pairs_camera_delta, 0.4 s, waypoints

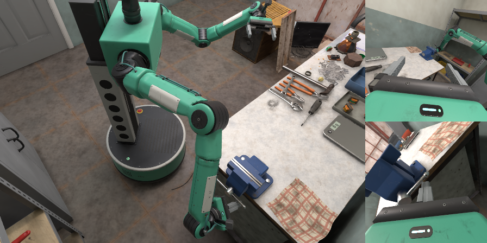R 217 322 927, 81 -13 57, 23 96 -12, 0. L 385 -415 1154, -6 84 -54, -99 -10 -4, 110. Camera 1703, 0 -60 -80

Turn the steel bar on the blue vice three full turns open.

R: position x=+5 y=-7 z=-16 grip=+1 | L: position x=+0 y=+0 z=+0 rotation rx=-0.1 ry=+0.0 rz=-0.1
